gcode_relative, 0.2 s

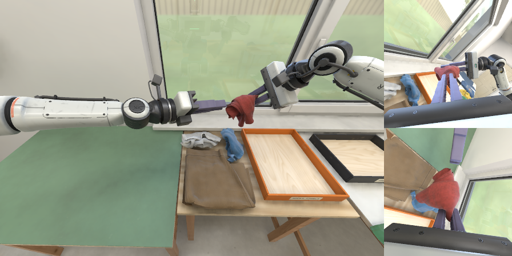R 615 -199 347, 51 40 -77, 75 24 62, 12. L 545 -92 386, 44 -88 -17, -50 -40 77, 10. Base. Head 0 41. Camera 154 0 629, 75 0 -66, 0 -100 0

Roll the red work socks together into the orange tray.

T1 G91 G1 X-0.9 Y-9.8 Z-4.0 A-0.5 B0.5 C-1.0 S10.1
